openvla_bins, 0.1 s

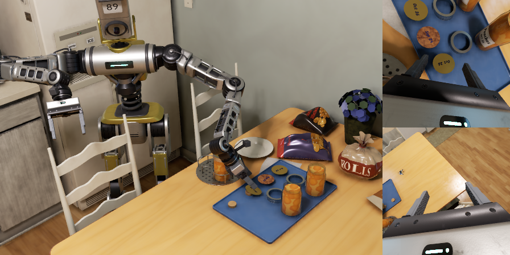R -423 21 1539, 24 94 -24, -96 19 -22, 89. L 238 206 1773, 63 66 41, 11 44 -89, 84. Base. Camera 1148, -6 -87 -50

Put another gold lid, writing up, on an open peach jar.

128 128 128 128 128 128 206 130 130 130 128 128 128 196 128 128 128
